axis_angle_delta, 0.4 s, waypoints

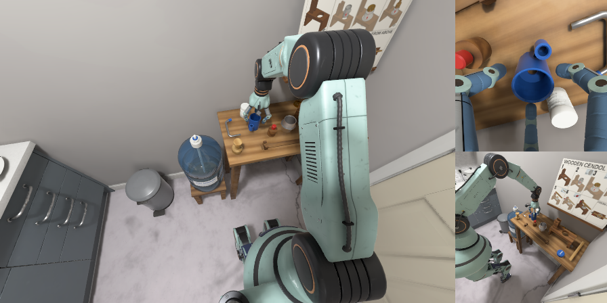R 559 -57 78, -1 0 -100, 77 63 0, 74, tips 0 -45 147, 39 23 147, -39 22 147. Base. Camera 40 196 685, 50 -10 -86, -20 -98 0

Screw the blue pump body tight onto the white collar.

position: 0.0 0.0 -1.2; gripper: 7.4; thumb: 0.0 0.0 0.0; index: -0.1 0.0 0.0; middle: 0.1 0.0 0.0
base: 0.0 0.0 0.0
